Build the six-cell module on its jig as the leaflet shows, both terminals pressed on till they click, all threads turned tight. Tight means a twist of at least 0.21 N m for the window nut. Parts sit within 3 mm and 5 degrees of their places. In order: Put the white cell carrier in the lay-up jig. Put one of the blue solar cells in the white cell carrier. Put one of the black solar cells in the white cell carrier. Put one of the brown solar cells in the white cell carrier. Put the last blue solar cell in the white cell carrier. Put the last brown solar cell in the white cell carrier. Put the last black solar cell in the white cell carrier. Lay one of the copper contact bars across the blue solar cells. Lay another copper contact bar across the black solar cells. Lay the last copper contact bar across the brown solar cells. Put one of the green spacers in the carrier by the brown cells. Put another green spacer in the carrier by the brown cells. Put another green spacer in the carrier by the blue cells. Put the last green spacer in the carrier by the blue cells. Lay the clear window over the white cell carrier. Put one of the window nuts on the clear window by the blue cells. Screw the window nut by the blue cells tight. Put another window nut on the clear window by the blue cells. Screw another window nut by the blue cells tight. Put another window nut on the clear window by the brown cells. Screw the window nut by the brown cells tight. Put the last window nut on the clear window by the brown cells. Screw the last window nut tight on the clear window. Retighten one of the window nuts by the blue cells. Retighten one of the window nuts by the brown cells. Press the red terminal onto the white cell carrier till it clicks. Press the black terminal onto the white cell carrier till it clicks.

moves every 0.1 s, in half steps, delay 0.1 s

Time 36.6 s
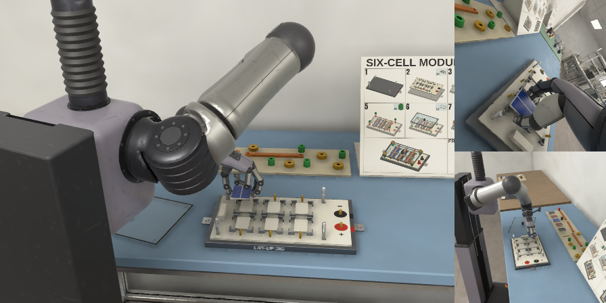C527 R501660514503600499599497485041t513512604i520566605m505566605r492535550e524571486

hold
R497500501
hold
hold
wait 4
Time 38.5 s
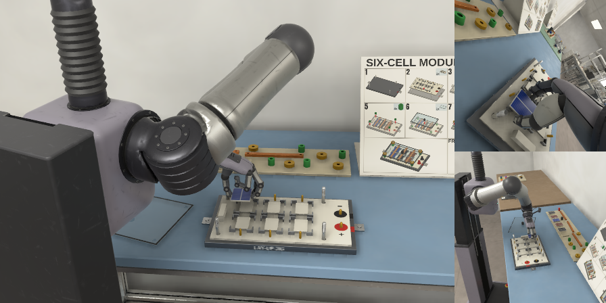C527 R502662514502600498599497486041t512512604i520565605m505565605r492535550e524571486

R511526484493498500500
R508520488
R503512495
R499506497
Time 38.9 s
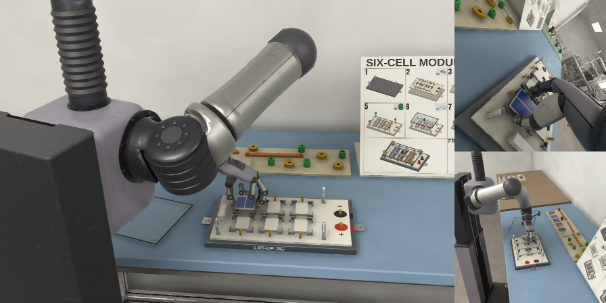C527 R503665512502600495599497487041t512512604i520565605m505565605r492535550e525573486

R498504499
hold
R497502501
hold
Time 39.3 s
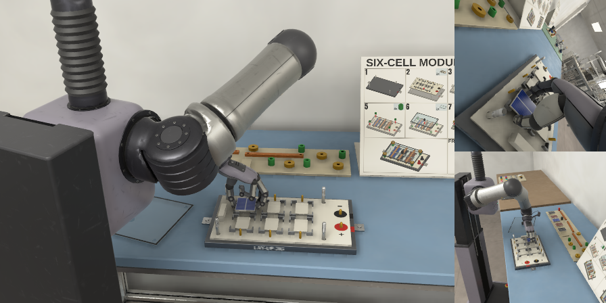C527 R503666512502600495599497487041t512512604i520565605m505565605r492535550e525573486

hold
hold
hold
R498500499
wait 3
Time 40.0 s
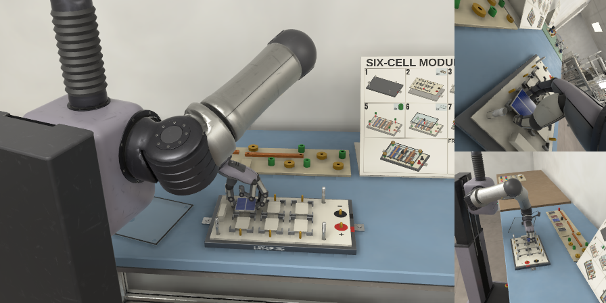C527 R503666511502600495599497487041t512512604i520565605m505565605r492535550e525574486

hold
R498498499t501506499i500498500
R499496502499502497500
R499496502499504497500
R499496502
R497498501501504498500
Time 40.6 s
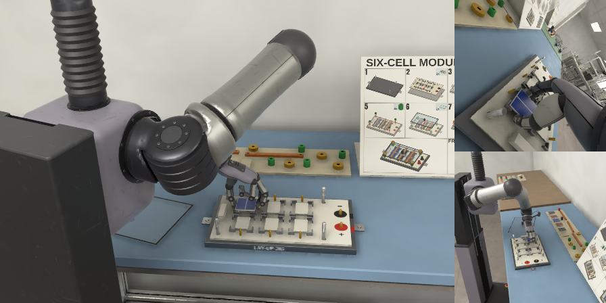C527 R503666512503600495599496485041t513512604i520566605m505565605r492535550e525574487

R498500499
R498502499
R498504499500500500500
hold
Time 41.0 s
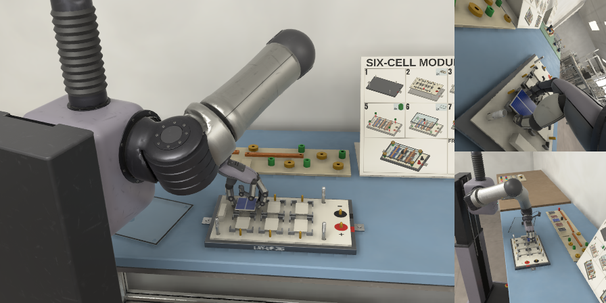C527 R503666512504600495599496484041t513512604i520566605m505565605r492535550e524574487

hold
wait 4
R499496502
R499494502
R498492499504498501500
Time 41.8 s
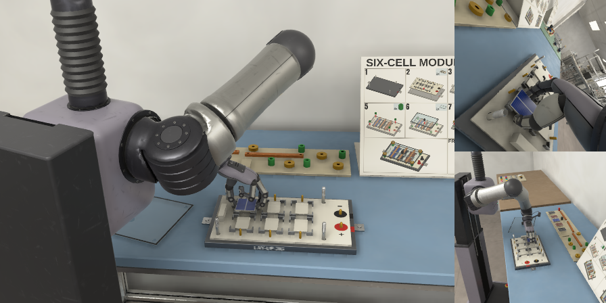C527 R503666512503600495599496485041t513512604i520566605m505565605r492535550e524574487

R497494498507498500500
R497496498507498500500
R497500498
R498502499
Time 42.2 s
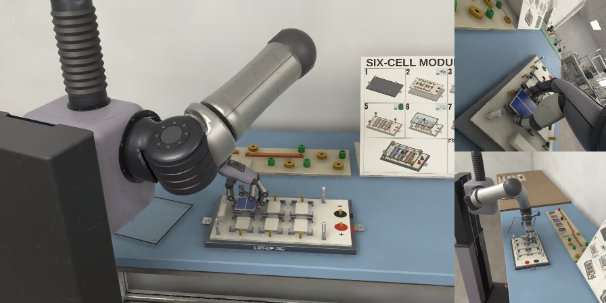C527 R503665511503600498599497485041t513512604i520566605m505565605r492535550e525573486

R498504499
hold
hold
hold
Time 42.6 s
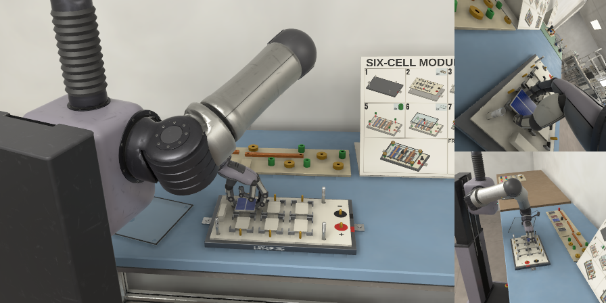C527 R503666511503600499599497485041t513512604i520566605m505565605r492535550e525573486

hold
hold
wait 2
R499500502
hold
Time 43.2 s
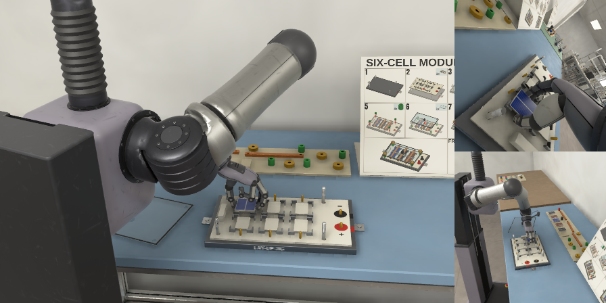C527 R503666511503600499599497485041t513512604i520566605m505565605r492535550e525573486

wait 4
R497500501
hold
hold
R500500500
hold
hold
hold
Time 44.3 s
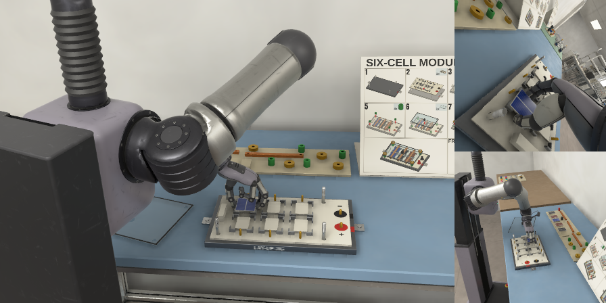C527 R503666512503600499599497485041t513512604i520566605m505566605r492535550e525574486

Rt501504500i500498500m500498500
Rt500501500i500499500m500499500
Rt500499500i500501500m500501500
R497500501t500498500i500502500m500502500
Rt500497500i500504500m500504500
Rt500497500
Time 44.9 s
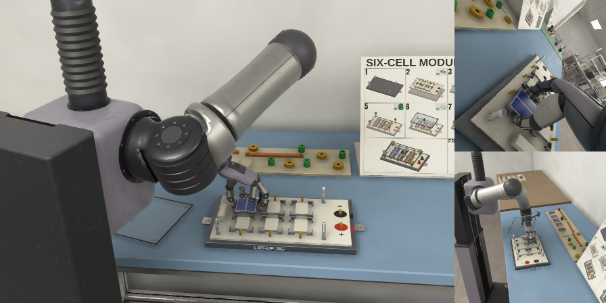C527 R503666512503600499599497485045t513511604i520568605m505568605r492535550e525574486

Rt500497500
Rt500497500
Rt500497500
hold
hold
Rt500498500
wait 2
R497474501e506490487
R497444505
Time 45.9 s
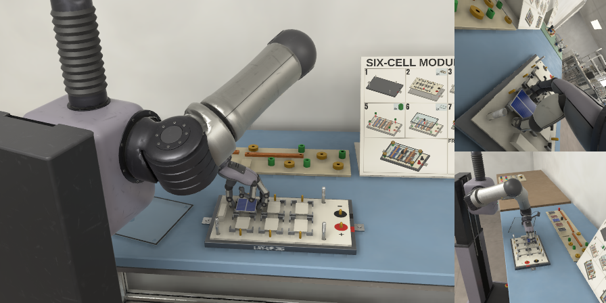C527 R503666512503600499599497485050t513507604i520570605m505570605r492535550e525573486

R492408526t500501500r500500501
R483388556r500499503
R469406600r500499504
R458436641500500500500r500499504
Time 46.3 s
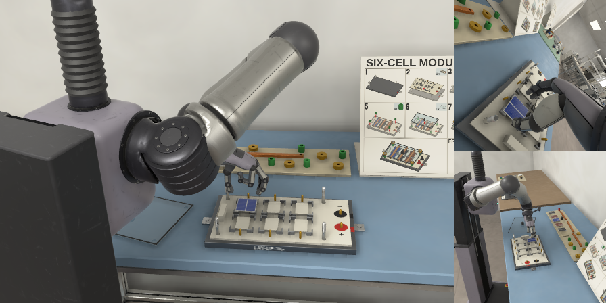C527 R502653516503600499599497485050t513507604i520570605m505570605r492534552e523566483

R450470667
R448488680502502501500
R446496684
R448504680
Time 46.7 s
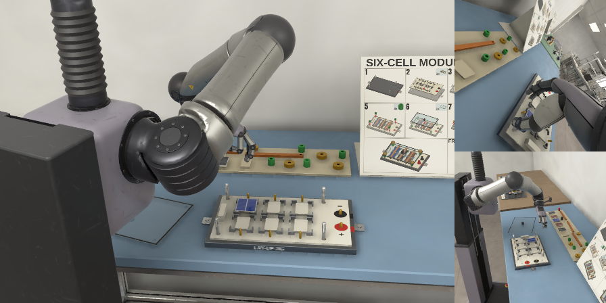C527 R496648542503600498599497485050t513507604i520570605m505570605r492534555e510571496

R452528664
R458556641
R473578595503500499500
R484582552
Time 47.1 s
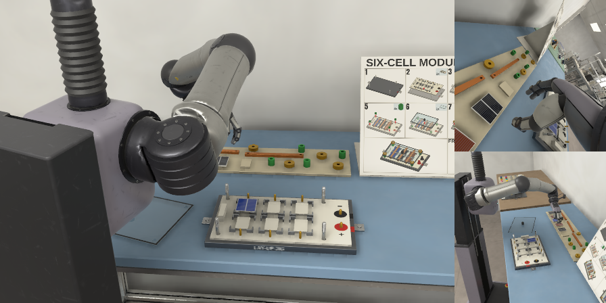C527 R489652567503600498599497484050t513507604i520570605m505570605r492534555e493586508

R495562518
hold
R500514500
hold
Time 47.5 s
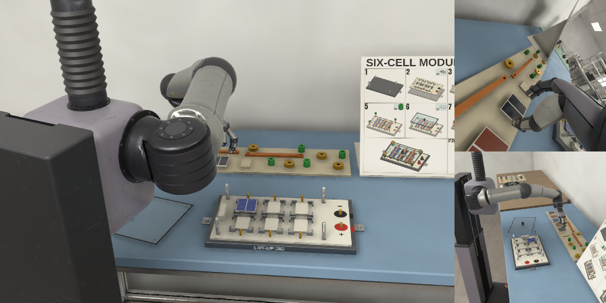C527 R487661571503600499599497484050t513507604i520570605m505570605r492534555e489592509

hold
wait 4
R499498497
hold
hold
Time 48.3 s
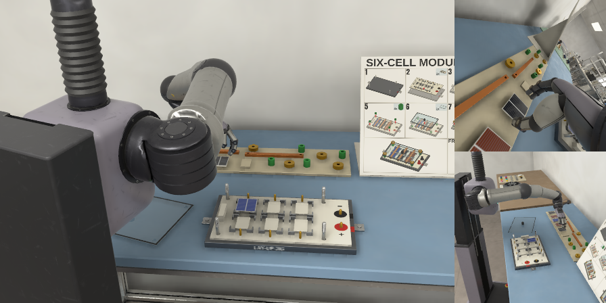C527 R487662571503600499599497484050t513507604i520570605m505570605r492534555e489592509

hold
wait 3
R499508497
R499518497
R499528497
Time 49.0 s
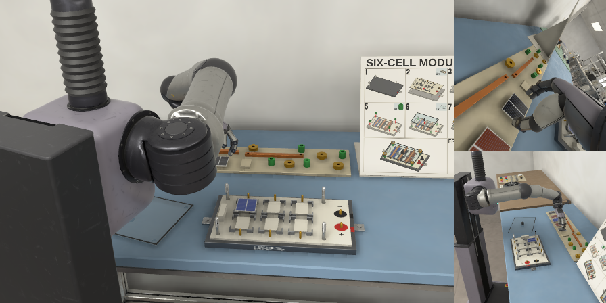C527 R488663571503600499599497484050t513507604i520570605m505570605r492534555e489593509

R499532497502500501500
R498530499
R498524499
R498514499
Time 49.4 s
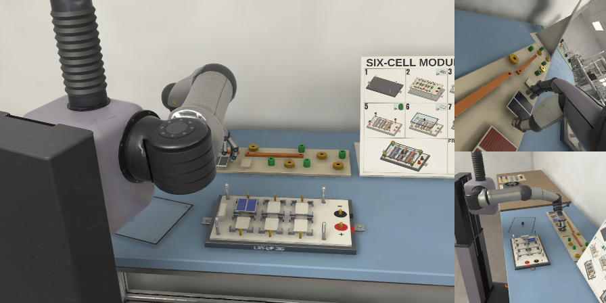C527 R488668571502600500599498484050t513507604i520570605m505570605r492534555e489596510

hold
hold
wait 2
Rt500506500i500495500m500495500
hold
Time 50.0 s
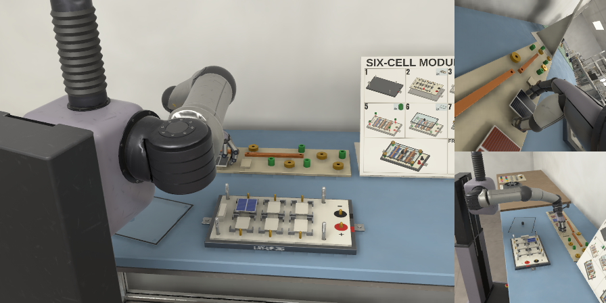C527 R487669571502600500599498484050t513508604i520570605m505570605r492534555e489596510

Rt500505500i500495500m500495500
Rt500500501i500495500m500495500
Rt500503500i500499500m500499500
Rt500507500i500499500r500500498
